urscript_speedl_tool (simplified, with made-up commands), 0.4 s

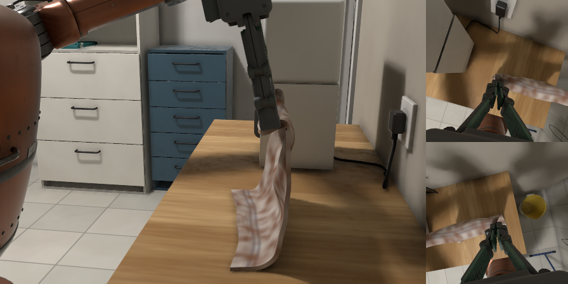R 71 131 583, 22 97 -3, -11 0 -99, 3. L 94 130 820, 22 97 -2, -11 0 -99, 3. Camera 1064, 0 28 96, 100 0 0

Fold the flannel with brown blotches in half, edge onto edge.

right: speedl(in_tool([0.047, 0.000, 0.163, 0.01, 0.24, 0.01]), a=5)
right: rq_move(255)
left: speedl(in_tool([0.047, 0.001, 0.164, 0.01, 0.23, 0.02]), a=5)
left: rq_move(255)
